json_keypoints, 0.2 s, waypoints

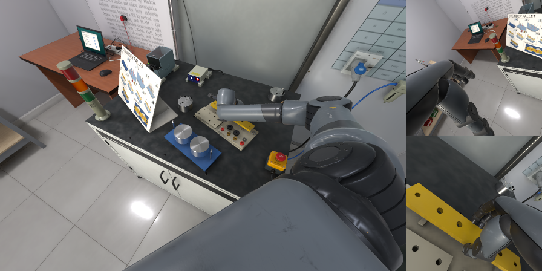R 565 -458 42, 0 -2 -100, 30 -95 2, 38, tips 17 19 124, 26 74 125, 6 74 124, -15 74 121. L 430 391 552, 0 0 -100, -100 0 0, 96, tips 17 13 122, 29 -106 123, 6 -107 125, -18 -107 121. Base. Head -28 54. Camera 115 -36 670, 51 -28 -81, -48 -88 0
{"right": {"points": [564.8, -456.2, 162.3, 556.2, -430.4, 41.8, 573.8, -486.0, 42.8], "thumb": [16.9, 19.5, 123.5], "index": [26.0, 74.0, 124.6], "middle": [5.6, 74.4, 124.3], "ring": [-15.0, 74.4, 121.3]}, "left": {"points": [430.3, 390.8, 672.2, 372.2, 390.9, 552.3, 488.2, 390.9, 552.1], "thumb": [16.9, 12.7, 121.9], "index": [29.1, -106.0, 123.5], "middle": [5.6, -106.9, 124.6], "ring": [-18.0, -107.0, 121.0]}, "base": [0.0, 0.0, 0.000], "head": [-0.495, 0.947]}

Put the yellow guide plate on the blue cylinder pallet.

{"right": {"points": [557.5, -425.8, 187.2, 551.1, -407.2, 66.8, 564.5, -448.6, 67.5], "thumb": [19.6, 46.6, 116.4], "index": [25.1, 57.7, 120.8], "middle": [5.6, 65.2, 121.6], "ring": [-15.1, 70.2, 120.6]}, "left": {"points": [429.0, 391.9, 672.3, 371.1, 391.9, 552.3, 487.1, 391.9, 552.4]}, "base": [0.1, 0.0, -0.001]}
